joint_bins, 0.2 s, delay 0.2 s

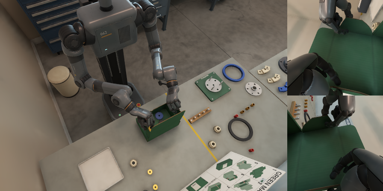R joints 6 13 -28 114 -4 -41 -24, 613 -80 1046, 74 -14 -66, 50 77 39, 8, tips 16 28 122, 25 61 122, 6 44 66, -13 41 58. L joints 3 15 -24 117 2 -40 -28, 611 114 1052, 75 14 -65, -49 77 -40, 0, tips 17 -34 121, 24 -57 122, 6 -44 65, -13 -41 58. Torso joints 762. Base. Camera 814 -245 1892, -40 25 -88, 51 86 2

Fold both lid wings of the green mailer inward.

138 151 122 131 157 128 113 10 128 131 127 128 126 127 128 129 128 128 130 127 136 154 123 131 157 131 112 0 128 126 127 128 130 127 128 128 128 128 126 127 128 128 128 128
